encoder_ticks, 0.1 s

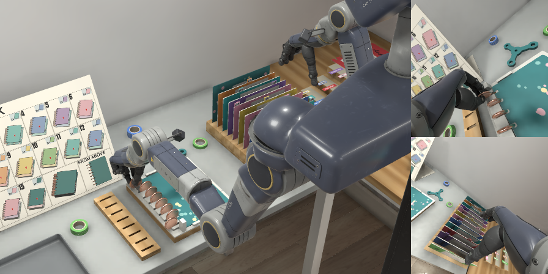R joints 13 37 -10 115 9 -115 3, 482 -220 1127, 0 0 -100, 100 0 0, 96, tips 15 -12 123, 21 106 124, 4 106 125, -13 107 122, -28 104 102. L joints 0 30 0 61 1 -53 -1, 627 196 856, 0 0 -100, -100 1 0, 0, tips 15 -39 124, 24 -53 125, 6 -54 126, -10 -42 56, -22 -42 51. Torso joints 692. Base. Camera -526 851 2049, 62 -48 -62, -59 -81 3
2201,2473,1934,3361,2150,743,2083,96,15,-12,123,21,106,124,4,106,125,-13,107,122,-28,104,102,2054,2385,2043,2740,2054,1441,2042,0,15,-39,124,24,-53,125,6,-54,126,-10,-42,56,-22,-42,51,692,0,0,2048

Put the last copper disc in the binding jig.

2201,2473,1934,3361,2150,743,2083,96,15,-12,123,21,106,124,4,106,125,-13,107,122,-28,104,102,2054,2387,2043,2739,2054,1440,2042,0,15,-44,123,24,-51,125,6,-51,125,-10,-42,57,-22,-42,51,692,0,0,2048
